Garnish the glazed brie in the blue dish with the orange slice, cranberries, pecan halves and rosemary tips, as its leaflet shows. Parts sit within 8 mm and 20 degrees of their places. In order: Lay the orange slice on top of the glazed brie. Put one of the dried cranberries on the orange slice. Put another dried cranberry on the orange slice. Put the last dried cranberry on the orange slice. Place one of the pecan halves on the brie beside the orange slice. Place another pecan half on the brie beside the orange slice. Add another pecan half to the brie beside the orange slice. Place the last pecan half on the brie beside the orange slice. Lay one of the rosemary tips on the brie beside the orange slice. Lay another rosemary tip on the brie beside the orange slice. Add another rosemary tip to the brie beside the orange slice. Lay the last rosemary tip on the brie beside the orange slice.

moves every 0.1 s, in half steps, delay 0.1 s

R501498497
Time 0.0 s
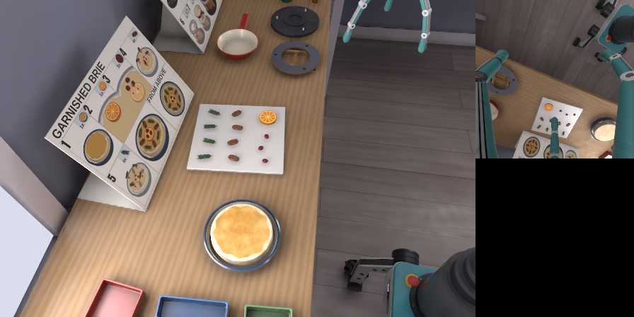C554 R579640440500600500472500404175t500404700i583548700m417548700e668582444

B500500506
B500500521
B500500539
B500500551
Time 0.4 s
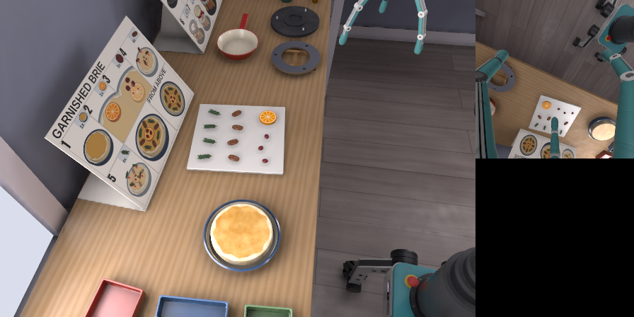C554 R575640437500600500476500403175t500404700i583548700m417548700e664582445

B500500555
B500500549
B500500535
B500500516
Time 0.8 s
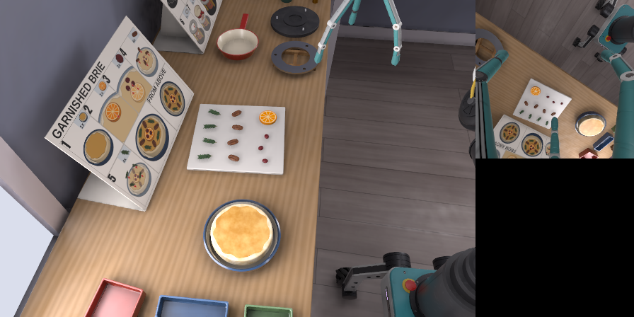C554 R558640426501600500491500400175t500404700i583548700m417548700e645582447

hold
hold
hold
hold
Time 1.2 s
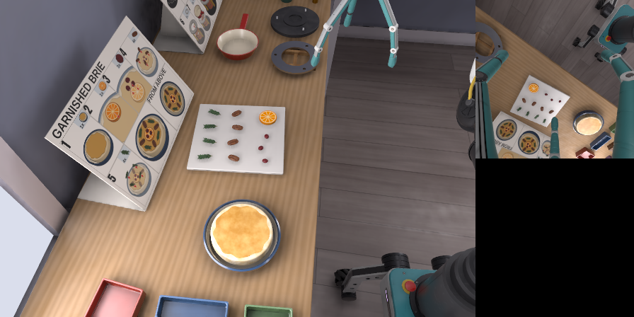C554 R557640425500600500492500400175t500404700i583548700m417548700e642582447

hold
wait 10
R503498501
R504500507498502501500
R505504518497504504500
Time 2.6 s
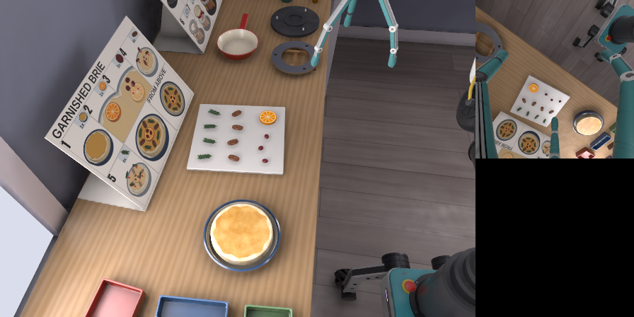C554 R557640425500600500492500400175t500404700i583548700m417548700e642582447

R506510529494508505500
R505516540492510506500e514554536
R504522547490512507500e515568542
R503530555489514505500e511580548
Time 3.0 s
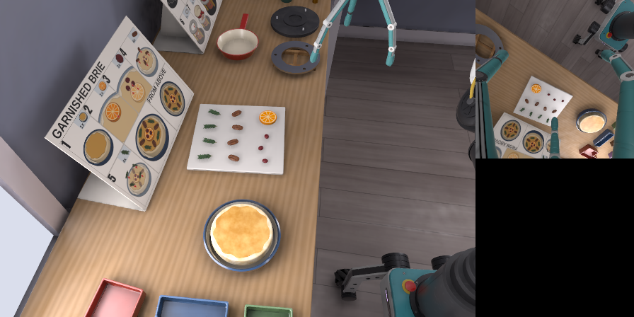C554 R557641429498600497489497401175t500404700i583548700m417548700e644587450

R500542558488514506500e509590549
R496552558485514505500e501602551
R488562556485512505500e492610551
R479570547486510503500e479616551
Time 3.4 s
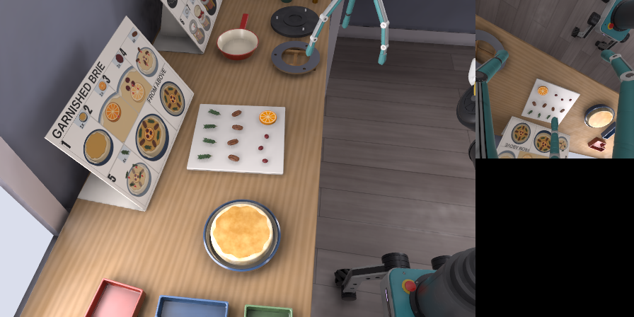C554 R557648438493599490481488402175t500404700i583548700m417548700e647601458

R467576537486506503500e464616548
R457580526487504500500e448616544
R444582513490500498500e432612539
R433580500494498496500e415600532
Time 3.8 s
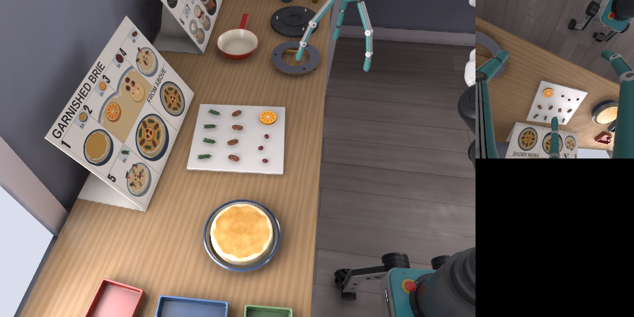C554 R552660445491598480477479405175t500404700i583548700m417548700e642620466

R424574487497494495500e405590526
R418566476500492496500e396574517
R416556467504490496500e388562510
R413544461509488495500e386548502
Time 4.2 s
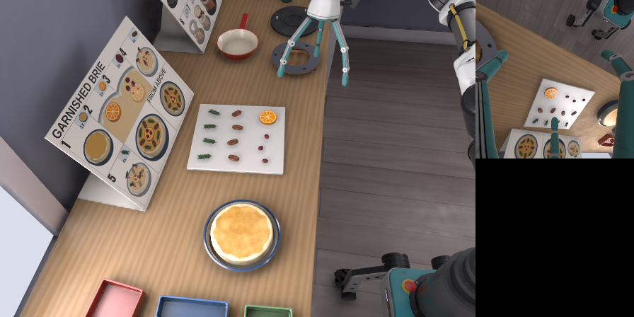C554 R540674445494597477479476405175t500404700i583548700m417548700e627636471

R414532458513488495500e390528495
R417520457516488496500e393510489
R423510458519490497500e401498485
R431502461520490499500e408490482
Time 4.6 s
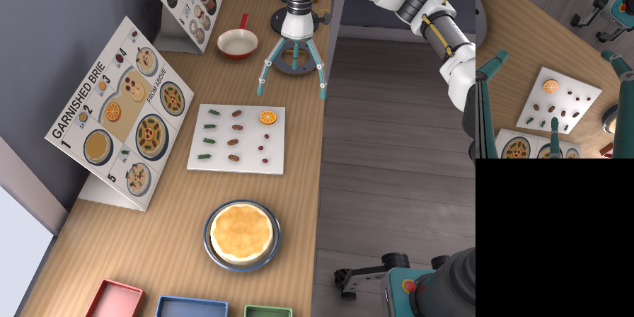C554 R526681439498598482485482403175t500404700i583548700m417548700e608642470

R441494467520490499500e418486481
R448490473518492500500e432480481
R457488477518494500500e444480482
R468488481514496502500e459480485
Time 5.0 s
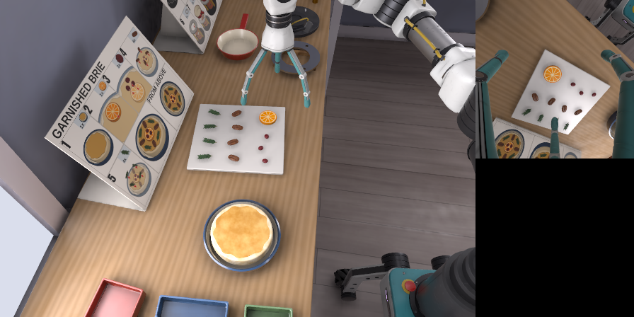C554 R515681434500600492490493401175t500404700i583548700m417548700e593640467

R479490486512496501500
R487492491
hold
hold
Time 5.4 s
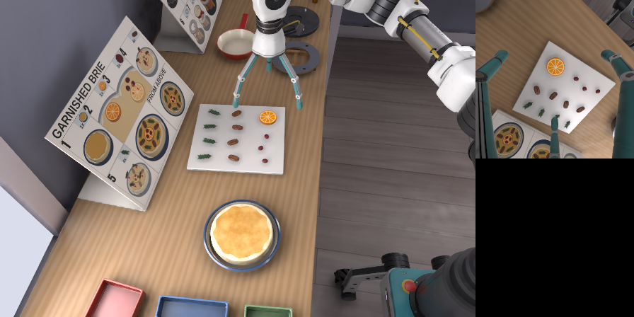C554 R510680432501600499492500400175t500404700i583548700m417548700e587637465

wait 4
R503496496
R504494496
hold
hold
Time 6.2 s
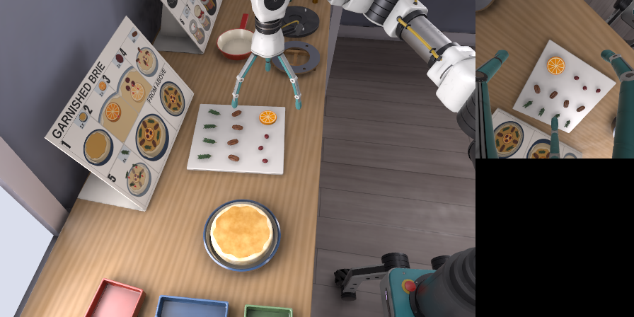C554 R510680432500600500493500400175t500404700i583548700m417548700e587637465

hold
R501498497
R501504497501498502500t500506500i495497500m505497500
R503512496501496502500t500512500i490494500m510494500
R503518496501492502500t500512500i490494500m510494500
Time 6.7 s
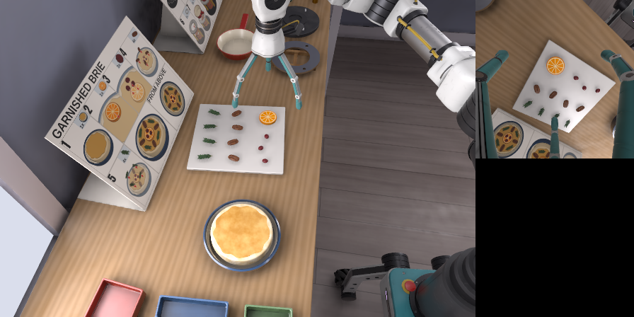C554 R510680432500600500493500400175t500406700i582547700m418547700e587637465

R503520496500492500500t500511500i491495500m509495500
R503520496500492500500t500511500i490495500m510495500
R503520496500492500500t500511500i491495500m509495500
R504526498500488500500t500511500i491495500m509494500
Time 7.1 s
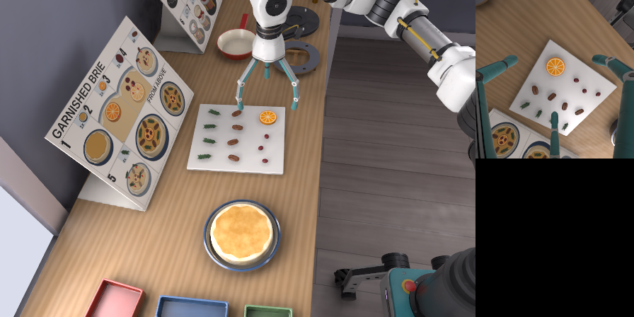C554 R510683432500600500497500400143t500423700i568539700m432539700e588638465

R504532498500482500500t500511500i491494500m509494500
R504536498500480500500t500511500i491494500m510494500
R503538496500478500500t500511500i490494500m510495500
R503538496501480502500t500511500i490495500m510495500
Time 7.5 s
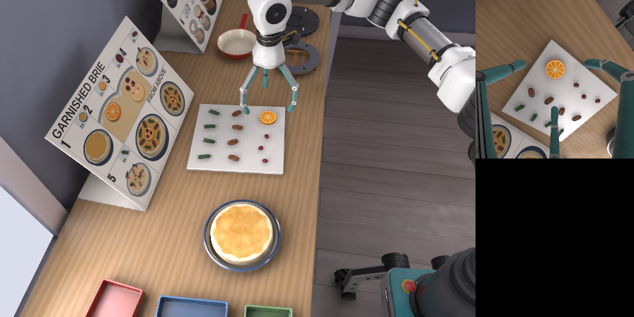C554 R510688432500600500506500400114t500438700i556532700m445532700e589640466

R503538496501480502500t500511500i490495500m510494500
R503534496500484500500t500512500i490494500m510494500
R503526496500486500500t500512491i490494497m510494496
R503522496500490500500t500512481i490494487m510494485
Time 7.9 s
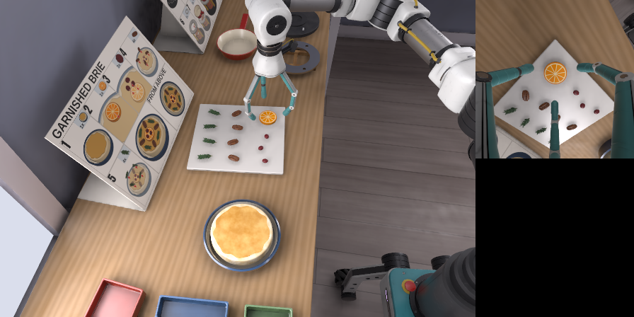C554 R510695432500600500517500401084t500453700i543525700m458524700e590641466

R501520497500492500500t500505488i491495482m506497489
R501518497500492500500t500502491m503498487
R501518497500492500500t500503499i498499501m503498499
R504512498t500501497i501500498m501499495
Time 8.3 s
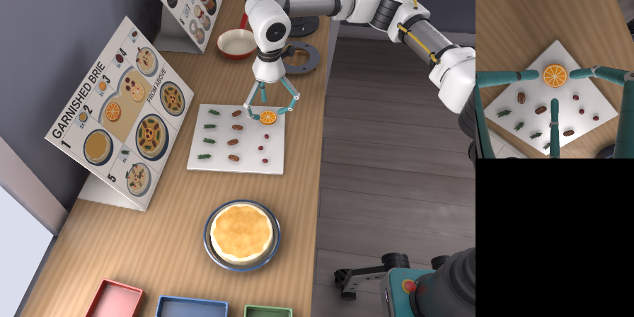C554 R510699431500600500522500403059t500464683i530517682m468518686e591642466

R504506498
Ri501500496
hold
hold
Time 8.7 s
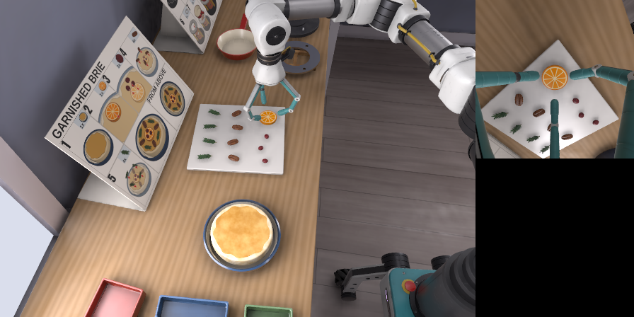C554 R510701431500600500525500403057t500465680i531517681m470517681e591643466

R502510499
R504522498
R504532498
R504532498
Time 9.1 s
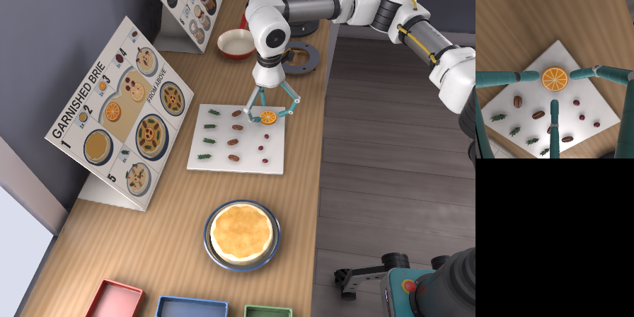C554 R510703431500600500525500403057t500465680i531517681m470517681e591643466

R504526498
R502518499
R502510499
R502508499
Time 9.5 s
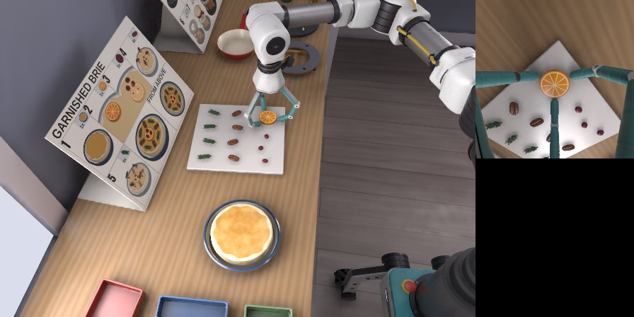C554 R511708431500600500525500403057t500465680i531517681m470517681e592645467

R502510499
R502512499500498500500t500500501i500501501
Rt500502499i497499499m503499499
Rt500506498i493496498m507496498
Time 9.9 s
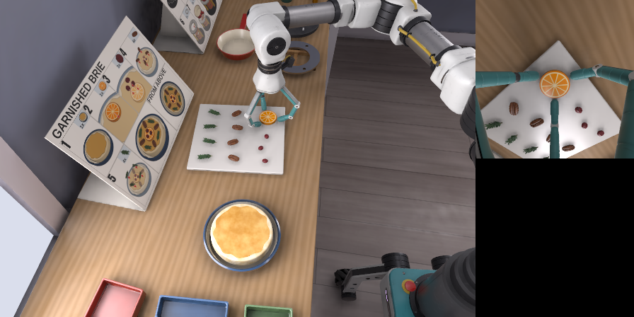C554 R511708432499600500525500403057t500465680i531518680m469517680e592645467

Ri493496498
Rt500504498i495497498m504497498
hold
hold
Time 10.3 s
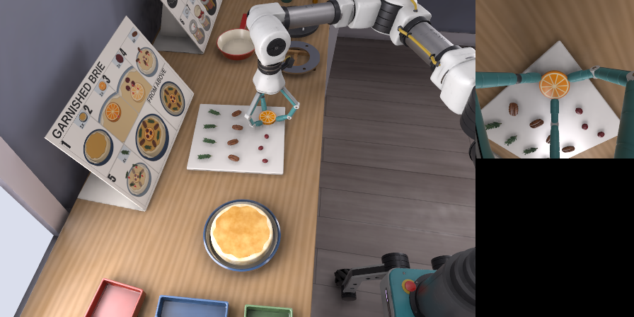C554 R510709432499600500525500403047t500469677i526515677m474515677e592645467

hold
R503492496
R503476496
R501450488
R499428476t500502499i498499499m503499499e478480493
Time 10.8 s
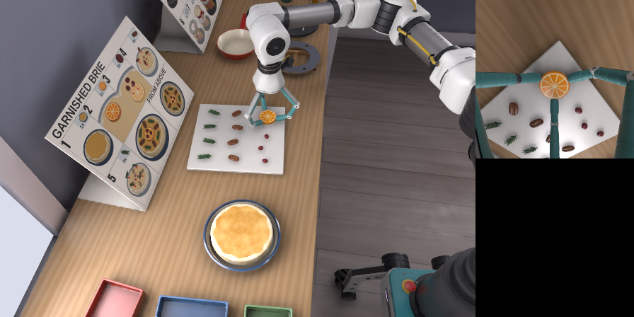C554 R511707432500600500525500403047t500469677i525515677m474514677e592645467

R490420445e460476487
R482424412
R473442377i497498498m503499498
R469462354
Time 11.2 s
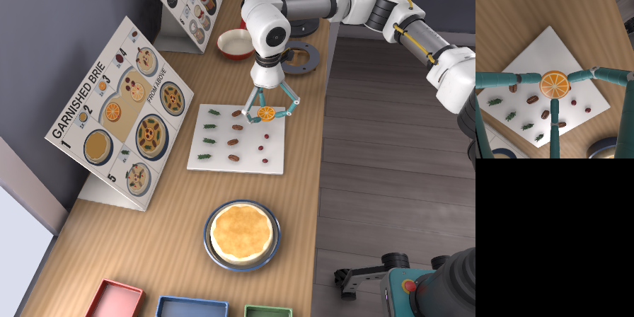C554 R508695422500600500525500403047t500469676i526515677m474515677e587641465

R468480339
R466492336
R466496336
R466498336e392494416
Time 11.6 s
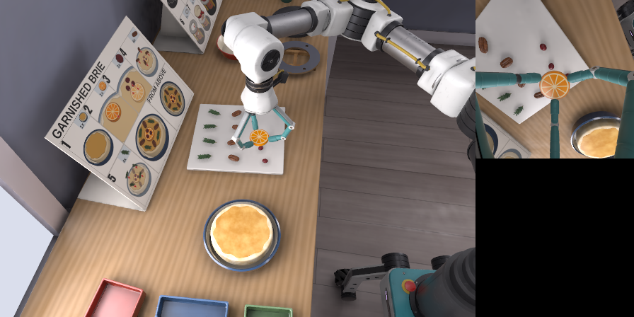C554 R502692396500600500525500403047t500469676i526515676m475515676e569640456

R466498336
R465498334
R465498334t500502499
R466498336
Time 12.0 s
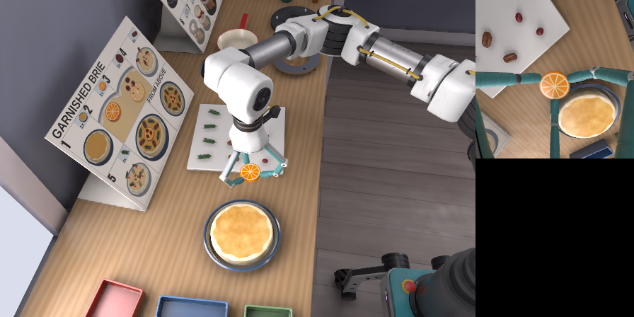C554 R496692369500600500525500403047t500469676i526515676m475515676e550639441

R468498344
R471498358
R477498388
R484498420
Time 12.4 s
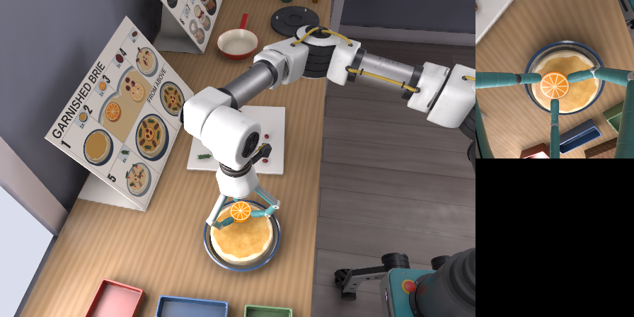C554 R490692344500600500525500403047t500469676i526515676m475515676e536638421

R493498456i497499499
hold
hold
hold
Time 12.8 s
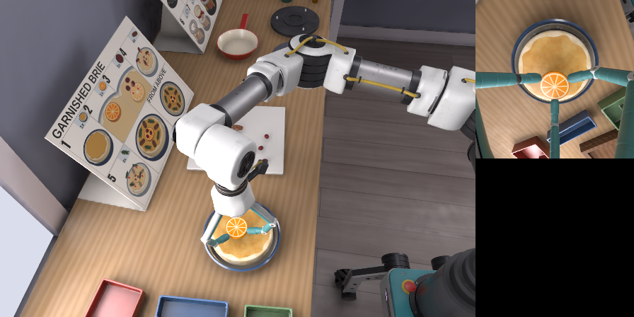C554 R489692337500600500525500403047t500469676i525515676m475515676e532638412

R505500502
R510504506
R514514511
R515526512
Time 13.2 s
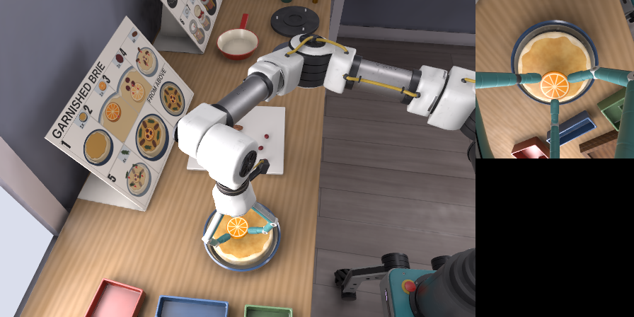C554 R489693337500600500525500403047t500469676i525515676m475515676e532638413

R513534509
R509536504
R504528500
R502518499
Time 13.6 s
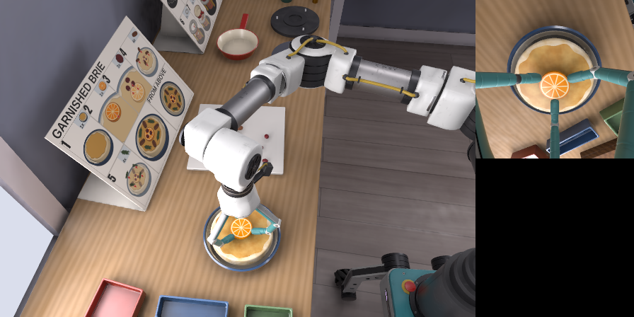C554 R491699339500600500525500403047t500469676i525515676m475515676e533641416

hold
Ri498499500m502499500
R502496499t500501500i499500500m501500500
R502492499t500499501i500500501m500500501
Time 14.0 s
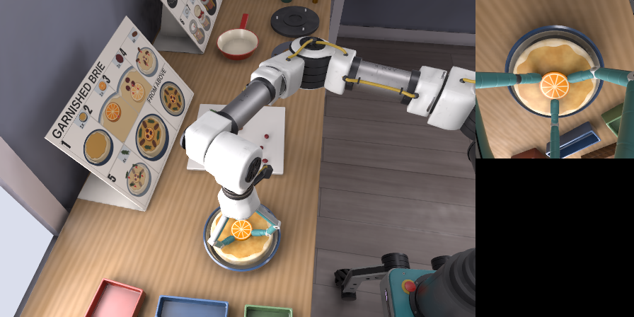C554 R491700339500600500525500403047t500470676i525515676m474515676e534642416

R502486499t500498504i501500504m499501504
R503478496t500498507i502501507m498501507
R503470496t500498509i502501509m498501509
R504464498t500496508i503502508m497502508
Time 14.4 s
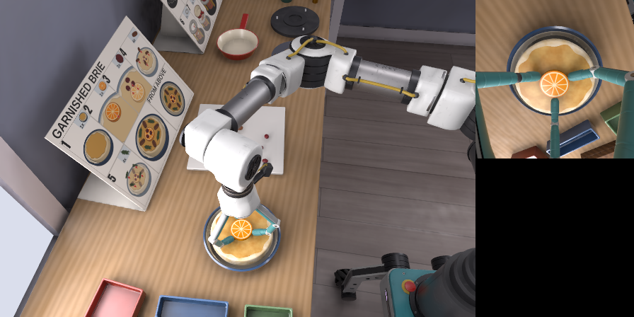C554 R491698339500600500525500403052t500467682i528516683m472517683e534641416

R504456507t500496505i503502505m497502505
R505452520500498500500t500500492i501500492m499500492e507470514
R511460548500492500500t500508479i495497479m505496479e524460542
R520476579500486500500t500511481i492495481m508495481e540468570
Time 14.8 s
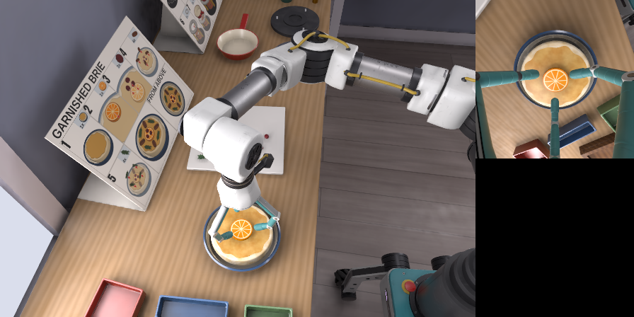C554 R492691341500600500526500403055t500465682i529517682m471517682e534638417

R528488612500480500500t500510491i492495490m508495490e560486595
R530496635500476500500t500509499i492495498m508496498
R534498646502474499500t500505500i495497500m505498500
R534500651502472499500i498499499m502499499
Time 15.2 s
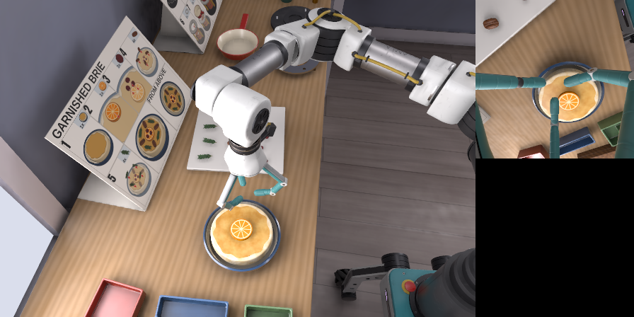C554 R495690360499600500537500407029t500479668i518510668m481511668e542634431

R534512651502472499500t500504498i496498498m504497498
R534526651502474499500t500501500i499500500m501499500
R533546645502474499500
R531560632502476499500
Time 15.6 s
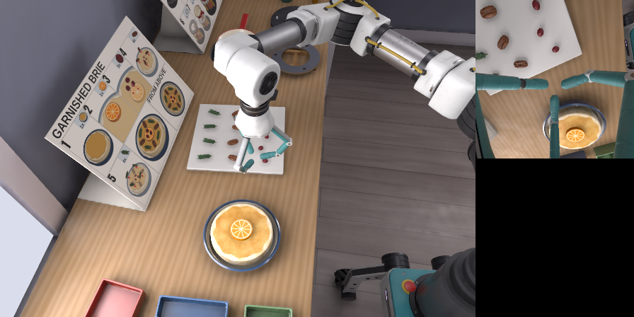C554 R501692385499600500551500414023t500482667i516509667m484509667e558637448

R525560602502482499500
R518550571500488500500
R510530538
hold
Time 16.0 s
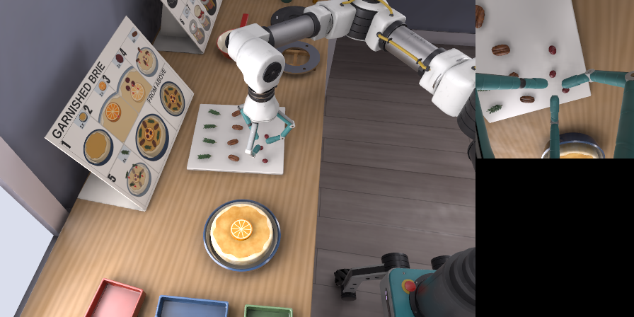C554 R505702402500600500560500420025t500481668i516510667m484509667e572642458

hold
hold
hold
R502510499502504499500
R502522499502510499500e500504500
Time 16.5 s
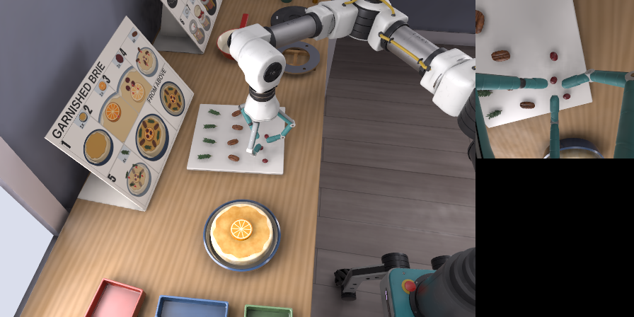C554 R505703404500600500560500420025t500481668i516510667m484509667e574642459

R502534499502512499500e504506503
R502536499500512500500
R502530499
R502522499
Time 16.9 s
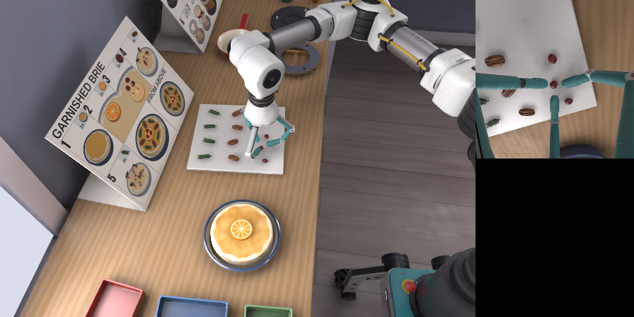C554 R505708404500600500555500417025t500481668i516510667m484509667e574643459

R502514499
Rt500503500i498498500m502499500
Rt500505500i496497500m504498500
Rm504498500
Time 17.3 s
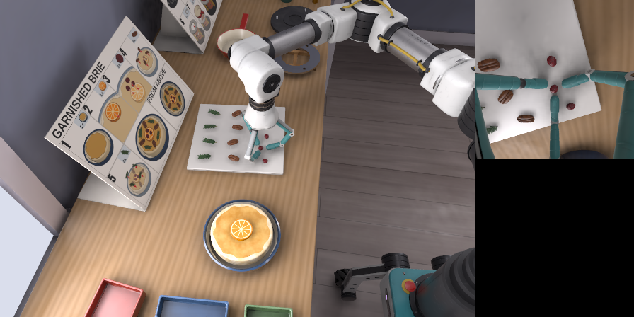C554 R505711404500600500554500416024t500482667i516509667m484509667e574644459

Rt500504501i496498500m504498500
Rt500504501i496498500m504498500
Rt500504501i496498500m504498500
Rt500499500i499499499m501499499
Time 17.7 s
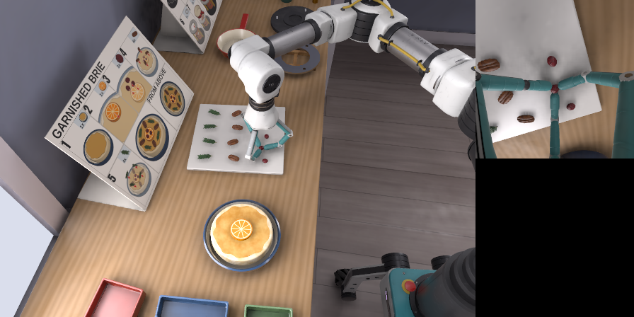C554 R505711404500600500554500416012t500489667i511506668m489507668e574644459

Rt500502498i496498497m504498497
R501500497i495497497m504497497
R501486497i496498498
R503470496
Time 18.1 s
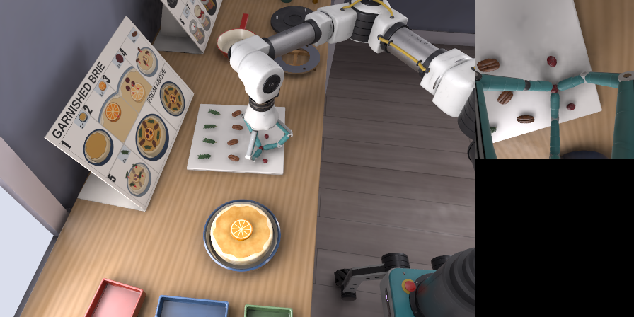C554 R505711404500600500554500416010t500489666i510506667m490506667e574644459

R501446488
R499428476
R493422445500502500500
R487426412500506500500
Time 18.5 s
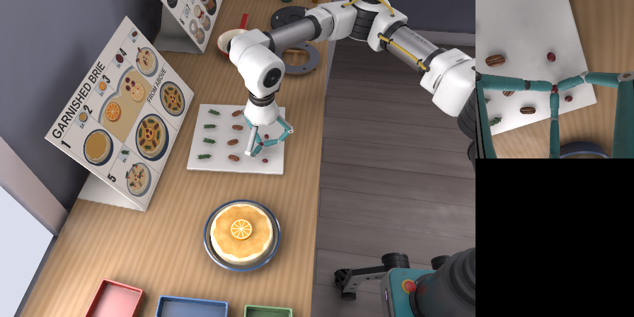C554 R505705403500600500554500416010t500489666i510506667m490506667e573642459

R483446378500508500500
R480466355500510500500e405482427
R480484342502510499500
R478492336500510500500
